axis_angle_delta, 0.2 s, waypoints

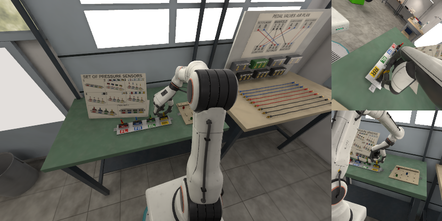R 551 -17 915, 0 1 -100, -11 99 1, 0, tips 24 52 154, 27 81 156, 9 61 98, -14 57 88, -30 56 79. Base. Camera 20 132 1492, 68 -21 -70, -30 -95 0

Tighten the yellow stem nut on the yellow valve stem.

position: 0.1 -0.1 -0.2; rotation: 0.00 0.00 -1.00 16.5; gripper: 0.0; thumb: 0.2 1.2 -0.5; index: 0.1 -1.3 -0.6; middle: 0.0 0.0 -0.4; ring: 0.0 0.1 -0.4; little: 0.0 0.1 -0.3
base: 0.0 0.0 0.0
